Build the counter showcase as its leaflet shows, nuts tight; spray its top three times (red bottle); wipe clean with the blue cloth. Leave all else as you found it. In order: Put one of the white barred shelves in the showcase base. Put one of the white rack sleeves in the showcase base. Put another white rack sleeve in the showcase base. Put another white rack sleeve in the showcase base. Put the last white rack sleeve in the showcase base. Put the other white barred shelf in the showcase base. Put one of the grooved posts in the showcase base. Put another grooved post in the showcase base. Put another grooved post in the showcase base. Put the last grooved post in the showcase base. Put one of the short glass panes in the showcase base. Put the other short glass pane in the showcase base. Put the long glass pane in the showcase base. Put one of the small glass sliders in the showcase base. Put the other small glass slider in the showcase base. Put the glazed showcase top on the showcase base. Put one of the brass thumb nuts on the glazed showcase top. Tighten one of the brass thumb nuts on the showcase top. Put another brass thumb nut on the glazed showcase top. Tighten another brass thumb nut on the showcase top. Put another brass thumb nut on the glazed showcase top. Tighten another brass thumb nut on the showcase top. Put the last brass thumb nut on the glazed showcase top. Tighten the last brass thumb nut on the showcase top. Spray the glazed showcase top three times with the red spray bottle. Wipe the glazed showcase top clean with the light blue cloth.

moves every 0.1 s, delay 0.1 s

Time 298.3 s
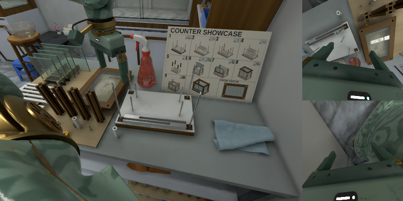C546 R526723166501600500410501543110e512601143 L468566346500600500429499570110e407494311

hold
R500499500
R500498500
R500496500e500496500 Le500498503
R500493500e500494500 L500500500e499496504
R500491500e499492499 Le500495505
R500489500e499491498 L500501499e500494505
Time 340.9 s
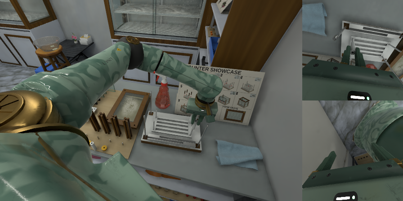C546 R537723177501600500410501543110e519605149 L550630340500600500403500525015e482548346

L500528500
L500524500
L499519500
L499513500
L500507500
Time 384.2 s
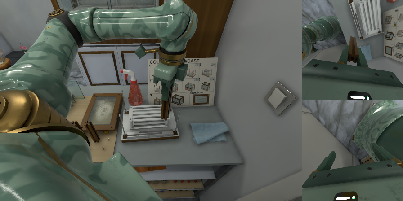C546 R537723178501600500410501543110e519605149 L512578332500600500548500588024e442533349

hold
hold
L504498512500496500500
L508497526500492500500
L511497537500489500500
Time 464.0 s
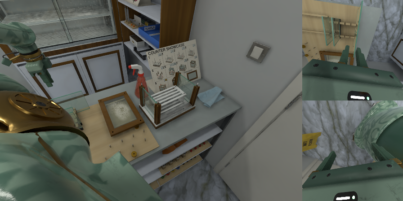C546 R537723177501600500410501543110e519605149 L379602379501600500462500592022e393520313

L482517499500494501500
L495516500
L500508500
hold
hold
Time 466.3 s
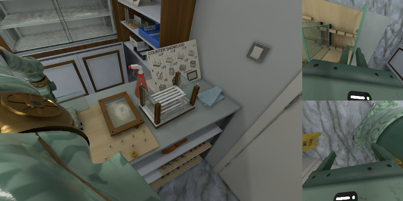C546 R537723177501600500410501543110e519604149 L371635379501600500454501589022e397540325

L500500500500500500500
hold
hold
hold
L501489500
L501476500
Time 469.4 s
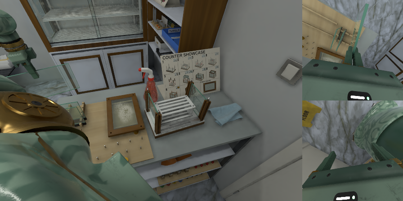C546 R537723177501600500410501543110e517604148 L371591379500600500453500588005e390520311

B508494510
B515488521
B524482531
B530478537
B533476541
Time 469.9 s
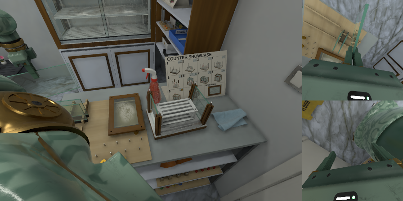C546 R538723177501600500410501543110e516604148 L371592379501600500453501588005e391520313

B533475543
B531477540
B526481533
L500498500 B519486524
B510492513
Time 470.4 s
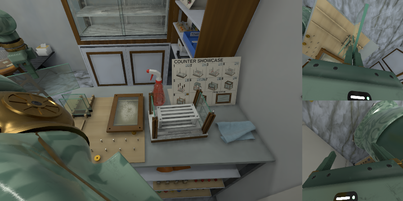C546 R537723177501600500410501543110e516604148 L371591379500600500453500588005e390520312

hold
hold
hold
hold
hold
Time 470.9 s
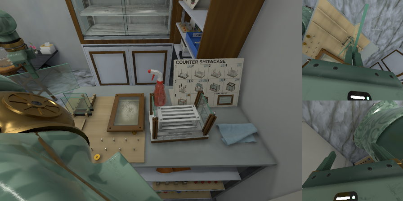C546 R537723177501600500410501543110e519604148 L371591379501600500453501588005e391520311

hold
hold
hold
hold
hold
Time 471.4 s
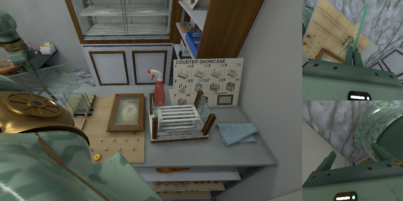C546 R537723177501600500410501543110e519604148 L371591379501600500453501588005e391520311

Le498503498
Le494511496
L501499499e492516495
Le492518495
Le494516496
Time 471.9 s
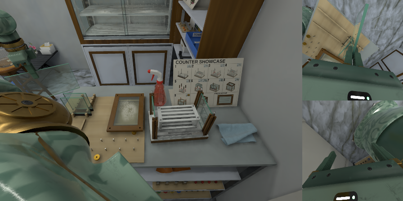C546 R537723177501600500410501543110e519604148 L371591379500600500453500588005e389524310

L501499500500500499500e496517498
L502499500e496519499
Le497516497
Le498516497
L501498499e498518499
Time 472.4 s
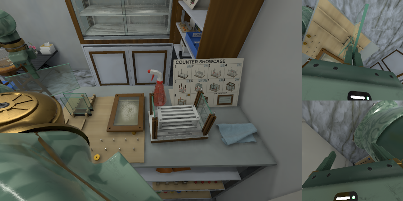C546 R537723177501600500410501543110e519604148 L371591379500600500453500588005e387534308

Le499518499
Le500517500
L501499500e501518502
Re499501499 L502499500e502517503
Le502513503
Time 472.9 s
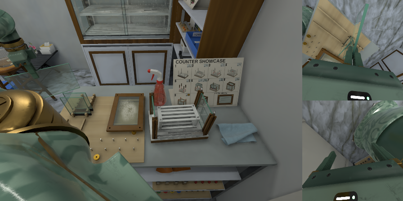C546 R537722177501600500410501543110e519604148 L371591379500600500453500588005e387545309

hold
hold
hold
hold
L515497501500502499500
L531496502500503500500
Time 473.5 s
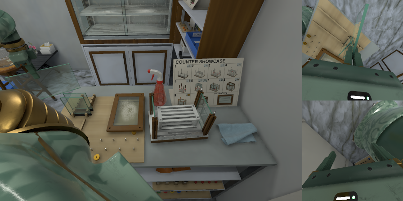C546 R537723177501600500410501543110e519604148 L371591379500600500453500588005e387547309

L543494504500503500500
L550494505500504499500e502498504
L553494505500504499500e504500508
L554494505500504499500
L554494505500504499500
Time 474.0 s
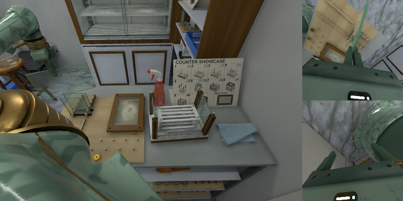C546 R537723177501600500410501543110e519605148 L397590381500600500460500591005e388546311

L554494505500504499500
L554494505500504499500
L554494506500504499500
L553494506500504499500
L553494505500504499500
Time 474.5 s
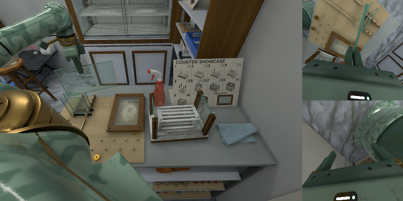C546 R537723177501600500410501543110e519605149 L423588384500600500466500594005e393542319

L553493505501504500500
L553493505501505500500
L553494505500505499500
L553494505500504499500
L552494505500504499500
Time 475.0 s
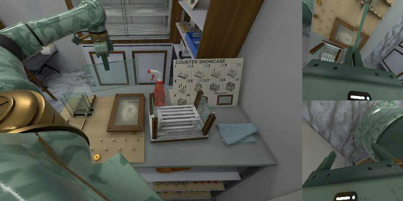C546 R537723177501600500410501543110e519605149 L452585387500600500474500597005e406540332

Re499500500 L552494505500504500500e534493522
L552494505501504500500
L553493505501504499500
L552494505501504499500
L552494505501504500500
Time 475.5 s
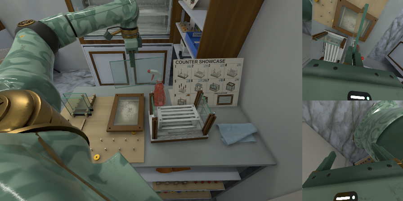C546 R537723177501600500410501543110e519604148 L482583389500600500481500598005e426537344

L552494505501504500500
L552494505500504499500
L552494505500504499500
L551495505501504500500
L547500505502504500500
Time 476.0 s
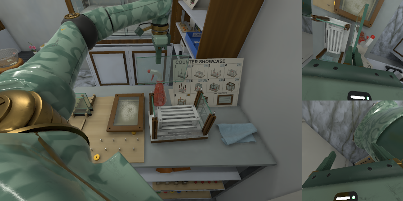C546 R537723177501600500410501543110e519604148 L511581392500600499488501599005e453535350

L539506504501503499500
L523513502501502499500
L507517501
L498511501
hold
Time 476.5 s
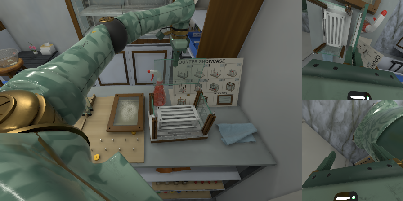C546 R537723177501600500410501543110e518604148 L528587393500600501493499600005e471537349

hold
L500498499
L500498498
L499499492500500499500
L498500484499500498500
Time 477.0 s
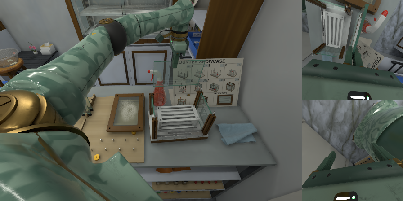C546 R537723177501600500410501543110e518604148 L528588393500600500493500600005e470538349

L498500480
L499500480500500498500
L500500482e485497501
L499500485499500498500e489497501
L499500491
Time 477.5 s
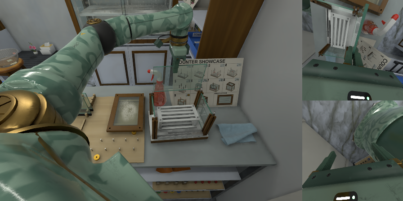C546 R537723177501600500410501543110e519604149 L527589384503600501493500600005e461538350

L499502497
L500502499
L501502499
L499501499
L498500500500500500500
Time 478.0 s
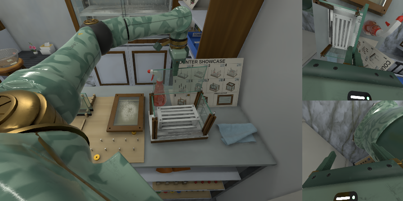C546 R537723177501600500410501543110e519605149 L527591382504600500493501600005e460539350

L500500500500500501500
L502501499500500502500
L503502499
L502502500500500501500
hold
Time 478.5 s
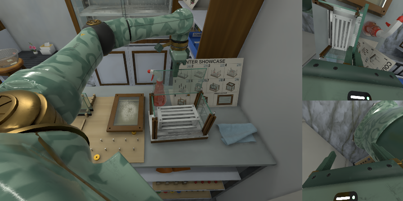C546 R537723177501600500410501543110e519605149 L527593382501600499493501600005e462539350

L500499499
hold
hold
L500505500
L500514500
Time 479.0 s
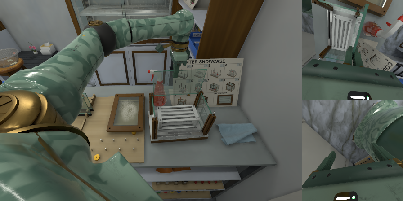C546 R537723177501600500410501543110e519605149 L527593382501600499493501600005e462539350

L500524499500500500500
L500530499
L500534499
L499535499
L499535498
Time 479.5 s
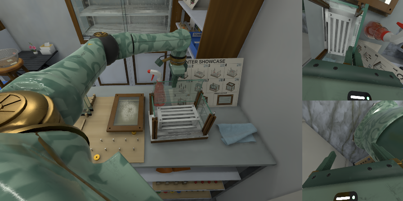C546 R537723177501600500410501543110e519605149 L528612382500600499493501600005e463549350

L499534498
L499530499
L499524499
L500516499
L500509499
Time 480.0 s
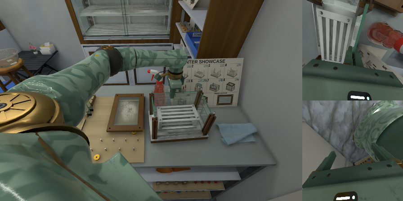C546 R537723177501600500410501543110e519605148 L527627381501600499492501600005e464556349

hold
hold
hold
hold
L499502499500500501517
hold
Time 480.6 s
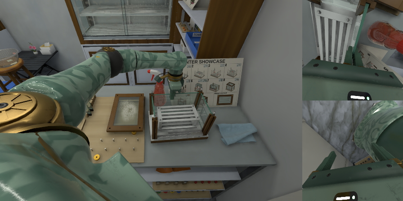C546 R537723177501600500410501543110e519605149 L528628381501600500492500600005e465557348

hold
hold
L500492500
L500478500
L500465500e495481504
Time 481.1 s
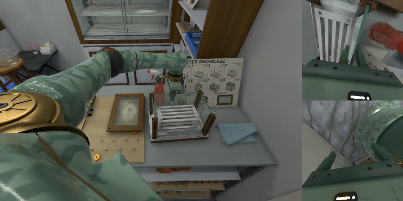C546 R537723177501600500410501543110e519605149 L527626381500600500492500600022e464555349

L498455500e494475505
L487459500
L469472501499501500500
L455486502
L449496503
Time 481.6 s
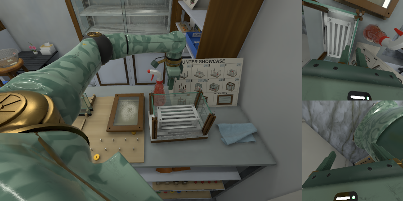C546 R537723177501600500410501543110e518604149 L521608382500600500493500600022e455546351

L447501503
L447503502499501500500
L447503501
L448502502
L448502502500501501500
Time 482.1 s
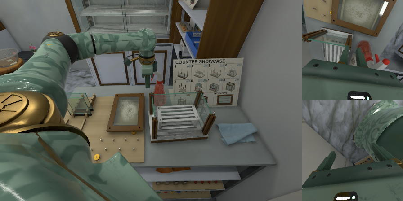C546 R537723177501600500410501543110e519604149 L492608383501600500494500600022e430545346

L448503502
L448503502
L448502502499501500500
L448502502
L448503502
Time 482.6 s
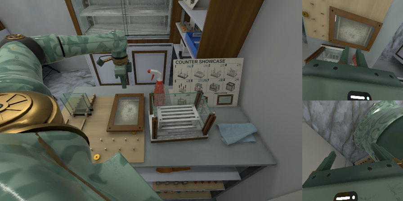C546 R537723177501600500410501543110e519604149 L461610385500600500496500600022e408543334

L449502502
L449502502500501501500
L448502502
L448502502
L448502502500501500500
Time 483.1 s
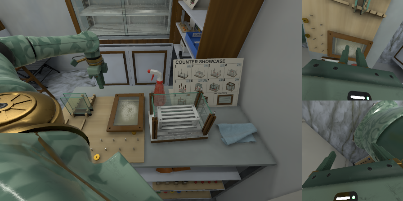C546 R537723177501600500410501543110e519604149 L432611387500600499498501600022e397540325

L448502502e488500487
L448502502e491501489
L449502502e493501491
L451504502501501501500
L453509502
